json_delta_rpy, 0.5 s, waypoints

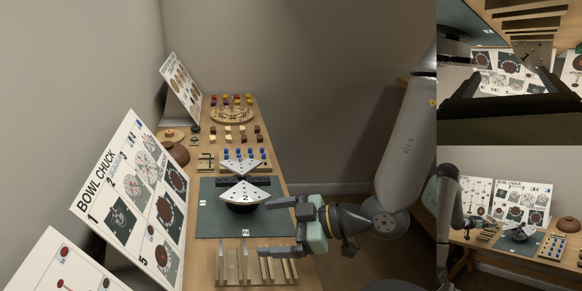R 616 110 101, 84 -32 -43, 27 95 -17, 110. Base. Camera 715 541 556, 1 -87 -50, -100 0 -2

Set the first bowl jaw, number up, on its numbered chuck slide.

{"arm": {"position": {"x": 14.1, "y": 30.7, "z": -24.1}, "rotation": {"roll": -1.6, "pitch": -7.2, "yaw": 17.2}}, "base": {"forward": 0.1, "left": 0.1, "turn_left": 0.0}}
